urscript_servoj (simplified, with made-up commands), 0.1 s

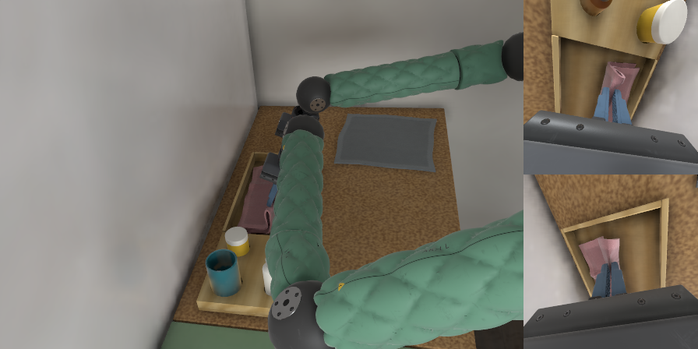R joints 56 25 -69 76 52 -66 -71, 950 -67 74, 34 18 -92, -81 -44 -39, 5. L joints 52 26 -69 89 33 -88 -6, 864 93 75, 34 18 -92, 81 44 39, 8. Torso joints 825. Base. Camera 199 800 875, 56 -57 -59, -76 -64 -10
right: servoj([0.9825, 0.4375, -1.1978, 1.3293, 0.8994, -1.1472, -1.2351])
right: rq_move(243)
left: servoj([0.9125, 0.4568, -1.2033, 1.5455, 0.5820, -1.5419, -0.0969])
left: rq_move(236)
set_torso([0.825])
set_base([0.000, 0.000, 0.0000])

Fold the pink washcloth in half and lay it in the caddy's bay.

right: servoj([0.9517, 0.4686, -1.2139, 1.3657, 0.8839, -1.1208, -1.2153])
right: rq_move(242)
left: servoj([0.8811, 0.4494, -1.2192, 1.5598, 0.5536, -1.5359, -0.0658])
left: rq_move(244)
set_torso([0.824])
set_base([0.000, 0.000, -0.0002])
